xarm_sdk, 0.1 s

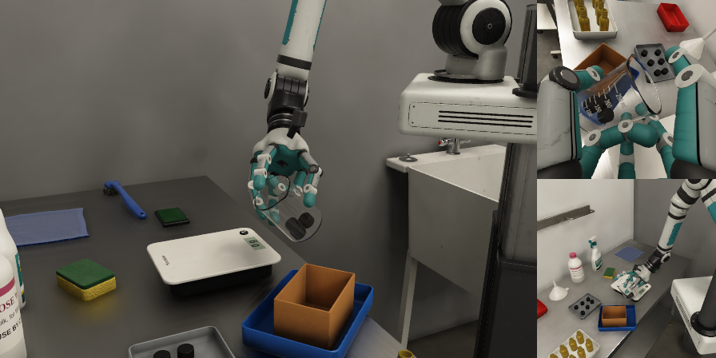R 330 382 1061, -20 73 -66, 89 -16 -44, 56, tips 0 -60 148, 81 -27 147, 13 19 153, -13 20 153, 20 4 94. Camera 68 1133 1364, 33 -89 -30, -94 -35 0
arm.set_servo_cartesian([330.1, 381.7, 1060.9, -146.3, -37.9, 57.6])
arm.set_gripper_position(299)
arm.move_thumb(0.0, -60.4, 147.9)
arm.move_index(81.5, -26.8, 147.1)
arm.move_middle(12.7, 19.1, 152.7)
arm.move_ring(-13.3, 19.9, 152.7)
arm.move_little(20.2, 4.5, 93.5)

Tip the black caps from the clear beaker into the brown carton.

arm.set_servo_cartesian([294.3, 388.4, 1052.2, -142.8, -28.7, 57.4])
arm.set_gripper_position(218)
arm.move_thumb(0.0, -50.8, 147.0)
arm.move_index(81.4, -26.7, 147.2)
arm.move_middle(9.7, 12.0, 150.2)
arm.move_ring(-10.6, 13.3, 149.9)
arm.move_little(19.5, 4.4, 94.9)
